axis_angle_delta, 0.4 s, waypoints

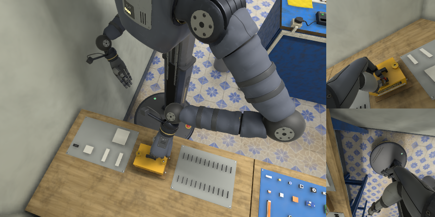R 175 -112 71, 9 92 -37, -8 -36 -93, 96, tips 15 -12 123, 21 106 124, 4 106 125, -13 107 122, -28 104 102. L 338 249 111, 10 -19 -98, -89 -46 0, 0, tips 15 -40 124, 16 -53 125, 7 -45 63, -10 -42 57, -22 -41 51. Base. Camera 424 392 847, -31 -30 -90, -68 73 -1

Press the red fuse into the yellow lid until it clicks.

right position: 0.0 0.0 0.0; rotation: 0.11 0.98 0.14 0.1
left position: 0.0 -0.1 -0.4; rotation: 0.08 -0.10 -0.99 0.1; thumb: 0.6 -3.3 -1.7; index: 0.7 3.2 -1.9; middle: 0.0 0.0 0.0; ring: 0.0 0.0 0.0; little: 0.0 0.0 0.0
base: 0.0 0.0 0.0
